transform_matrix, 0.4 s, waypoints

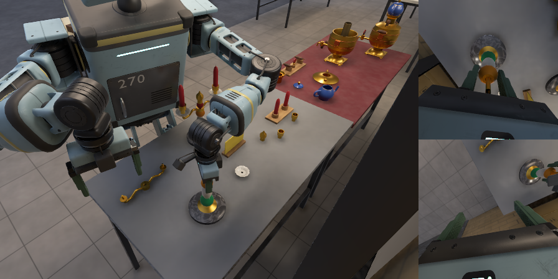R 499 -224 1097, -1 -1 -100, 0 100 -1, 110. L 483 30 901, 0 1 -100, -96 28 0, 41. Base. Camera 932 -219 1565, -64 37 -68, 50 87 0
right matrix: -1.000 0.000 -0.009 0.499 0.000 1.000 -0.005 -0.224 0.009 -0.005 -1.000 1.097; gripper: 0.110
left matrix: -0.276 -0.961 0.000 0.483 -0.961 0.276 0.006 0.030 -0.006 0.002 -1.000 0.901; gripper: 0.041
base: 0.000 0.000 0.000

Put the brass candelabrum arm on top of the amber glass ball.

right matrix: -1.000 0.001 0.000 0.496 0.001 1.000 0.001 -0.222 0.000 0.001 -1.000 1.095; gripper: 0.070
left matrix: -0.285 -0.959 -0.008 0.483 -0.959 0.285 0.000 0.030 0.002 0.007 -1.000 0.903; gripper: 0.059
